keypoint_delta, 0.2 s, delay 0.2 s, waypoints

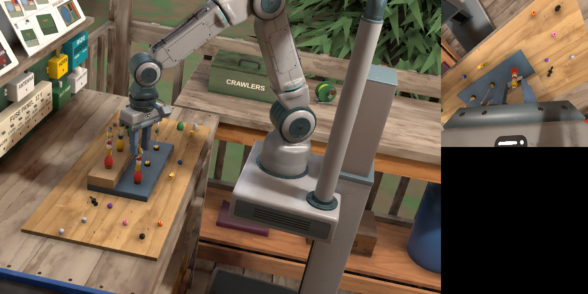R -121 720 1250, 0 100 0, -63 0 -78, 30. Base. Camera 865, 7 48 87, 99 -14 0

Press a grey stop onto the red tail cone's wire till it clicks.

R500490500501500500500500500 B500500500
